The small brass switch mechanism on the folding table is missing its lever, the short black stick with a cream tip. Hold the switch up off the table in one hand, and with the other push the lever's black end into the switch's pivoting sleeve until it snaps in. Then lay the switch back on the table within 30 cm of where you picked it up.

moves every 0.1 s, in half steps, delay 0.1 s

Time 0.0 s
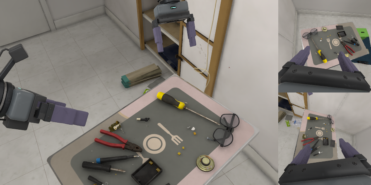C546 R456597329565570528569461439094e353561352 L520610400512578438403495475094e533490473

hold
B499505500
B497517500
B494533500
B492544500
B491549500
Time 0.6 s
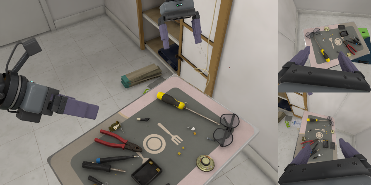C546 R463597335565570528569461439094e358561356 L527610406512577438403495475094e539491478

B491546500
B493536500
B496521500
hold
hold
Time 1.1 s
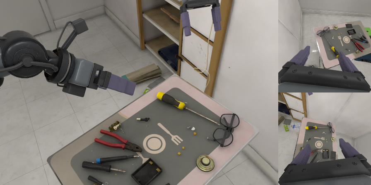C546 R480597349566570528569461439094e375561370 L543610419512578438403496476094e555490492

hold
hold
hold
hold
hold
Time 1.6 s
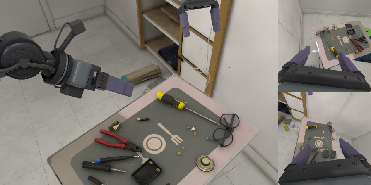C546 R478597348565570528569461439094e375561370 L542610418512578438403496475094e555490492

hold
R500500500498498499500
R500500500496496498500
R501500498495494497500
R501500498492492498500
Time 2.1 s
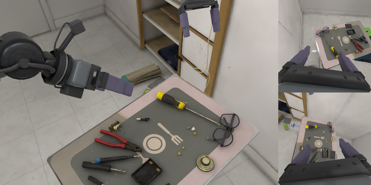C546 R478597348565570528570459441094e375561370 L542610418512578438403496476094e555490492

R501502498488490497500
R503502499485488495500
R502502501483486494500
R502502501481482493500
R501502498479478492500
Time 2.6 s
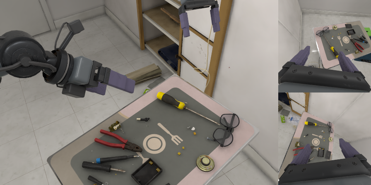C546 R479597347565571526574449456094e374560369 L542610418512578438403496476094e555490492

R502502496477476492500
R502504496475476493500e497498496
R503504499471474491500
R503504499469470490500
R501504498468468489500
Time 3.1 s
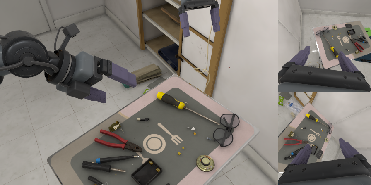C546 R480598347565572524576435493094e372559366 L542610418512578438403496476094e555490492

R502504496465466490500e494498493
R501504498465464490500
R503504499463462489500
R501506498461460488500e491498491
R501508498459460489500
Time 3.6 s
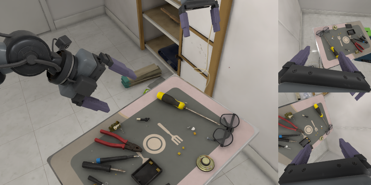C546 R480599346564574522565433537094e370559364 L542610418512577438403496476094e555490492

R501508498459458489500e489496490
R499508497457454488500e489494490
R499508497454454489500e487496490
R498508499454452489500e488496488
R498510499454450489500e488494488
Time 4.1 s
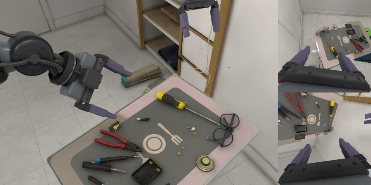C546 R480602346563575518533454582094e367558361 L542610418512578438403495476094e555490492

R496510498453450491500e487494490
R496510500453450491500e487494490
R496510500451448490500e485494489
R495510497451448490500e485492489
R494512499451446492500e485492489
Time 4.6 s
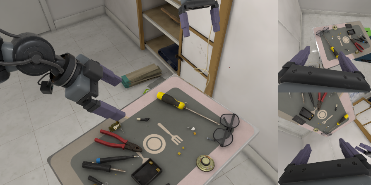C546 R479604346562577514484495599094e364556358 L542610418512578438403495476094e555490492

R494512499451446492500e486492487
R493512501452446493500e485494489
R491512500452446493500e485494489
R492512498452446493500e485492489
R490512498453448496500e487490490
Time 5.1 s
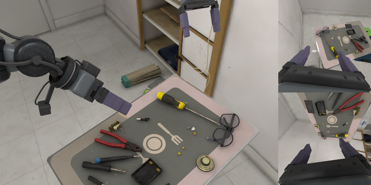C546 R477608345561578510440539570094e360554354 L542610418512578438403496475094e555490492

R489512499453448496500e487492490
R488514501455446497500e485492489
R487514499457448497500e487492490
R488512497457450497500e486492491
R487512500457450497500e485492491
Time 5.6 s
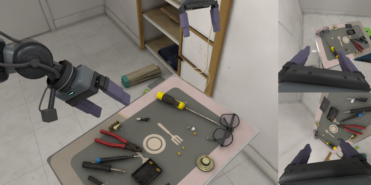C546 R474611345560580506420559511094e357551351 L542610418512578438403496476094e555490492

R487512500459450498500e486492491
R487510499461452499500e488492492
R487512499461454497500e486492491
R487512499463456498500e486492491
R485512499464458501500e488492492
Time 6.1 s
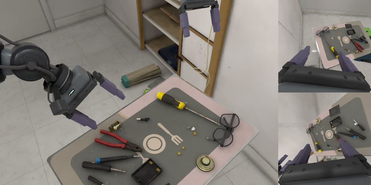C546 R470615345559580503430554453094e353549349 L542610418512577438403496476094e555490492

R487510499467460500500e489492495
R487508499469460501500e489492495
R486510498471462502500e490492493
R488508497471466500500e490494493
R489508499473468501500e491494496
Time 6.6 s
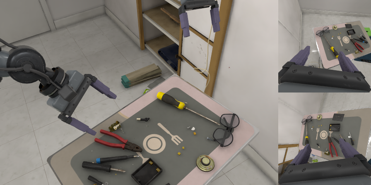C546 R467617344558581500454533417094e350547347 L542610418512577438403495476094e555490492

R489508499475470501500e493494497
R489508499478472501500e493494497
R489506499481476502500e493496497
R491504500484478501500e495496497
R494504499484480501500
